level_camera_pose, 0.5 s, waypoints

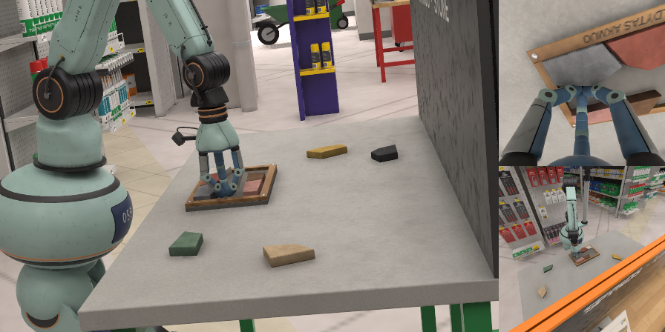R -112 459 1678, 1 100 0, 80 0 61, 2, tips 0 -9 147, 6 7 146, -9 5 147. Base. Camera 485, -3 24 97, 99 13 0
R472615669501600500580500561002t500500500i500500500m500500500 B500500500

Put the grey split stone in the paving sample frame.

R472612669501600499580500560003t500499500i505496501m500500499 B501500500
